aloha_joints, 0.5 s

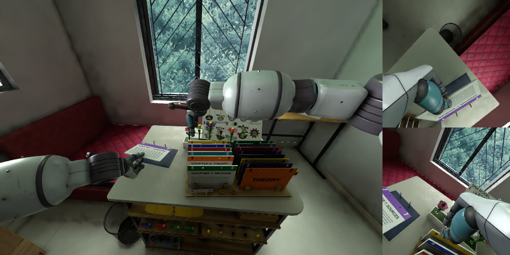R joints 131 33 -98 106 61 -76 80, 780 -8 213, 0 0 -100, 100 -1 0, 0, tips 22 44 153, 25 73 155, 9 54 93. L joints 100 68 -88 128 -146 57 61, 718 252 97, 96 -24 -18, 16 -9 98, 0, tips 24 -48 153, 25 -67 155, 9 -56 78. Torso joints 382. Base. Head 0 32. Camera 243 0 573, 85 0 -53, 0 -100 0
[1.739, 1.181, -1.528, 2.238, -2.540, 1.000, 1.056, 0.00, 0.024, -0.048, 0.153, 0.025, -0.067, 0.155, 0.009, -0.056, 0.078, 2.287, 0.567, -1.717, 1.853, 1.062, -1.322, 1.394, 0.00, 0.022, 0.044, 0.153, 0.025, 0.073, 0.155, 0.009, 0.054, 0.093, 0.382, 0.000, 0.000, 0.000, -0.001, 0.559]

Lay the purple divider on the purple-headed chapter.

[1.784, 1.129, -1.532, 2.187, -2.503, 1.022, 1.055, 0.00, 0.029, -0.070, 0.145, 0.028, -0.049, 0.147, 0.009, -0.055, 0.078, 2.303, 0.669, -1.736, 1.934, 1.037, -1.330, 1.413, 0.00, 0.022, 0.043, 0.153, 0.025, 0.074, 0.155, 0.009, 0.054, 0.092, 0.380, 0.000, 0.000, 0.000, -0.002, 0.562]
